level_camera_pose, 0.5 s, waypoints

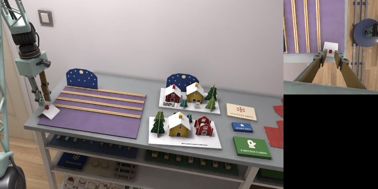R -450 758 1008, 10 99 -3, -30 0 -95, 36. Camera 857, 3 57 82, 100 -5 0
R388690502510599497470500405036

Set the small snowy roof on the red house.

R388697502
